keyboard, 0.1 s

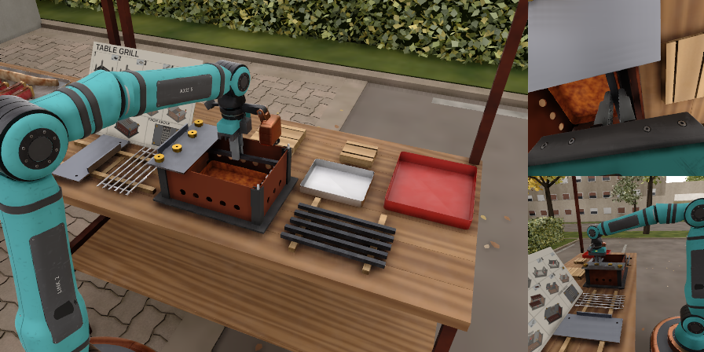R -76 702 1077, 5 100 -2, 41 0 91, 11. Base. Camera 796, 0 59 81, 100 0 0

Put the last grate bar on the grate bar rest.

> a1 r6 k1 l2 x11
